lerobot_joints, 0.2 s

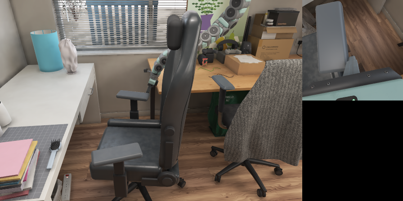R joints 30 11 -22 5 138 16 10, 703 120 694, 34 5 -94, 10 -99 -2, 0. Torso joints 451. Base. Camera 310 1578 1449, 21 -85 -47, -97 -24 1
{"j1.pos": 30.3, "j2.pos": 11.0, "j3.pos": -22.4, "j4.pos": 5.3, "j5.pos": 138.4, "j6.pos": 16.4, "j7.pos": 9.8, "grip.pos": 0, "t1.pos": 450.9, "forward.pos": 0.0, "left.pos": 0.0, "turn_left.pos": 0.0}

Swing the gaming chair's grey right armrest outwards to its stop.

{"j1.pos": 29.4, "j2.pos": 10.6, "j3.pos": -22.6, "j4.pos": 5.6, "j5.pos": 137.7, "j6.pos": 16.5, "j7.pos": 10.4, "grip.pos": 0, "t1.pos": 450.9, "forward.pos": -0.3, "left.pos": 0.1, "turn_left.pos": 0.0}
